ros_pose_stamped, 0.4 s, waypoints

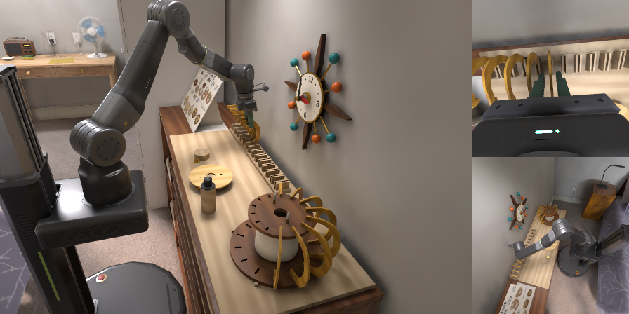R 638 256 146, 19 0 -98, 0 -100 0, 23. Base. Camera 196 -855 655, 28 82 -49, 95 -31 4
pose: {position: {x: 0.6377, y: 0.2556, z: 0.1458}, orientation: {x: 0.995, y: 0.002, z: 0.097, w: 0.002}}
gripper: {position: 0.0225}
base: {forward: 0.0000, left: 0.0000, turn_left: 0.000}

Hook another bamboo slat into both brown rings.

pose: {position: {x: 0.6374, y: 0.2556, z: 0.1462}, orientation: {x: 0.995, y: 0.002, z: 0.098, w: 0.001}}
gripper: {position: 0.0000}
base: {forward: -0.0001, left: 0.0001, turn_left: 0.000}
